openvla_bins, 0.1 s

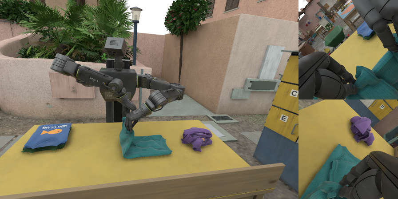R -119 103 845, -20 93 30, 97 15 18, 0, tips 12 31 104, 19 43 106, 3 40 106, -11 38 102, -23 40 92. L -96 145 727, -24 93 27, 94 15 30, 0, tips 14 -36 104, 18 -47 107, 3 -41 105, -11 -38 102, -23 -40 92. Base. Camera 1329, 7 -94 -32

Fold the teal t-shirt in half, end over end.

136 130 131 128 128 129 0 128 128 128 128 128 128 128 128 128 128 128 128 128 128 128 135 130 130 128 128 129 0 128 128 128 128 128 128 128 128 128 128 128 128 128 128 128 128 128 128
